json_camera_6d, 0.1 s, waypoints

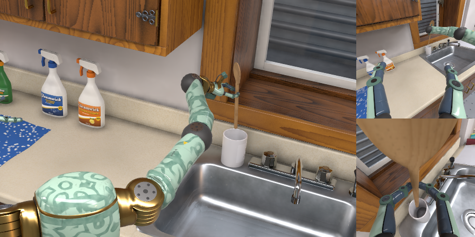R 189 -86 1931, 85 12 51, 31 67 -68, 6, tips 0 -9 96, 0 8 96. L -449 -26 1589, 74 -20 64, 61 60 -52, 83, tips 0 50 96, 0 -49 97. Camera 1163, 6 -87 -48
{"right": {"position": [0.189, -0.086, 1.931], "rotation": [0.418, -0.735, -0.534, 0.307, 0.668, -0.678], "gripper": 0.006, "thumb": [0.000, -0.009, 0.096], "index": [0.000, 0.008, 0.096]}, "left": {"position": [-0.449, -0.026, 1.589], "rotation": [0.284, -0.777, -0.561, 0.610, 0.598, -0.519], "gripper": 0.083, "thumb": [0.000, 0.050, 0.096], "index": [0.000, -0.049, 0.097]}}

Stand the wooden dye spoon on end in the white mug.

{"right": {"position": [0.197, -0.060, 1.945], "rotation": [0.422, -0.735, -0.531, 0.308, 0.667, -0.678], "gripper": 0.000, "thumb": [0.000, 0.004, 0.089], "index": [0.000, -0.012, 0.086]}, "left": {"position": [-0.449, -0.026, 1.589], "rotation": [0.284, -0.777, -0.562, 0.610, 0.599, -0.518], "gripper": 0.083, "thumb": [0.000, 0.050, 0.096], "index": [0.000, -0.049, 0.097]}}
